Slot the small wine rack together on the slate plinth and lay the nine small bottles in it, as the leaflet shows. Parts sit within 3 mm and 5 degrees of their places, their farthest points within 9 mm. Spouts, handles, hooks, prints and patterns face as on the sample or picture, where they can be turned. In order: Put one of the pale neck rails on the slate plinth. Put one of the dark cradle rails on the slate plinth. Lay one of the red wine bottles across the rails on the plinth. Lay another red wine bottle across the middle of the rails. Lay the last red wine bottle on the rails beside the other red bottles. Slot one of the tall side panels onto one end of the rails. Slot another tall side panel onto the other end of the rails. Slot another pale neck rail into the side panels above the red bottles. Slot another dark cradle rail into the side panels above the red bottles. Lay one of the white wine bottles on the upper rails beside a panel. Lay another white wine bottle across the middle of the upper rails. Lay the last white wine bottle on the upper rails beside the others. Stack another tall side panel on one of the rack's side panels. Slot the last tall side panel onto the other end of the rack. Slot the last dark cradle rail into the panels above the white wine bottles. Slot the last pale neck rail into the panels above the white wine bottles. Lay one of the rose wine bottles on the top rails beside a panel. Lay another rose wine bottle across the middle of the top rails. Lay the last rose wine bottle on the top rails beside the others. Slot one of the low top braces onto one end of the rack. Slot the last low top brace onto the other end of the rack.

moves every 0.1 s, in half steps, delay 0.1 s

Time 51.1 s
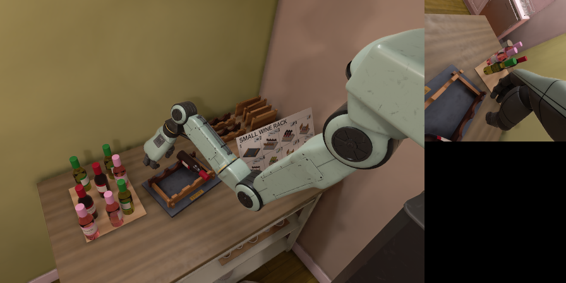C544 R455708438496592539422522442036t520529648i530584650m508584650r487548579e537673380

R406456477481514504500
R406460477481514504500
R405462479481514504500
R401468481482516502500
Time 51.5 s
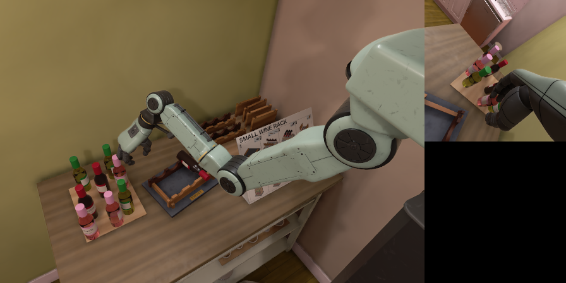C544 R435699433498597525415512448038t520528649i531585650m508585650r487548580e523664387

R400474483482516502500
R402482484483518503500
R406488485483518503500
R421500488483516503500
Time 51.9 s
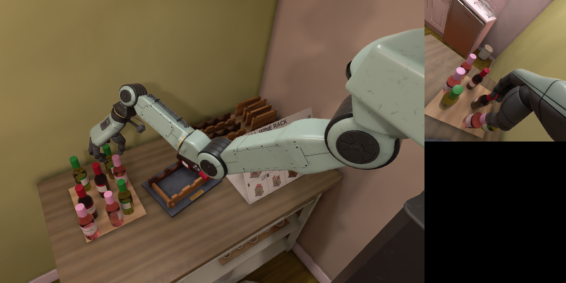C544 R412693428501599511409505459038t520528649i531585650m508585650r487549580e507650391

R441510491486516503500
R466518496493512503500
R487520501498504503500
R501516503
